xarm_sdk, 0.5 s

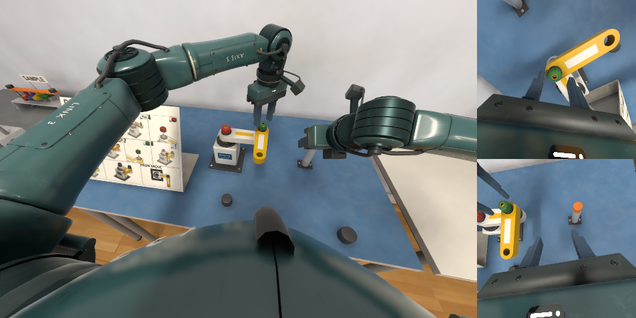R 451 -140 230, 62 9 -78, 14 -99 0, 56. L 551 2 222, 1 0 -100, -70 71 -1, 43. Base. Head 9 49. Camera 106 12 532, 64 10 -76, 16 -99 0
right.set_servo_cartesian([451.0, -140.1, 229.5, 180.0, -38.8, 8.3])
right.set_gripper_position(433)
left.set_servo_cartesian([551.2, 2.2, 222.0, -179.7, 0.4, -135.4])
left.set_gripper_position(334)
base.move(0.0, 0.0, 0.0)
head.move(9.2, 49.3)

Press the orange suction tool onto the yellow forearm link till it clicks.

right.set_servo_cartesian([526.6, -192.5, 188.2, 180.0, -45.6, 9.2])
left.set_servo_cartesian([486.8, 34.6, 276.8, -173.8, -9.0, -109.2])
base.move(-0.1, 0.1, 0.0)
